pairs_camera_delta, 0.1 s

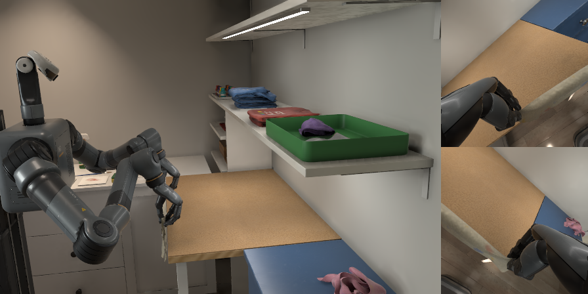R -184 245 1355, -23 96 18, 96 20 19, 0, tips 16 34 123, 24 48 124, 6 52 124, -13 48 121. L -217 178 1600, -23 96 18, -96 -19 -18, 0, tips 17 -39 123, 24 -53 124, 6 -49 125, -13 -48 120. Base. Camera 1463, -4 -97 -22

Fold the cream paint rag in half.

R: position x=+12 y=+7 z=+3 rotation rx=-0.1 ry=-0.2 rz=+0.7 thumb thumb_x=+5 thumb_y=+31 thumb_z=-13 index index_x=-2 index_y=-19 index_z=-9 middle middle_x=+0 middle_y=-9 middle_z=-4 ring ring_x=+0 ring_y=+0 ring_z=+0 | L: position x=+13 y=+8 z=+3 rotation rx=-0.1 ry=-0.3 rz=+1.1 thumb thumb_x=+4 thumb_y=-28 thumb_z=-13 index index_x=-1 index_y=+16 index_z=-7 middle middle_x=+0 middle_y=+11 middle_z=-6 ring ring_x=+0 ring_y=+0 ring_z=+0 | base forward=+0 left=+0 turn_left=+0.0
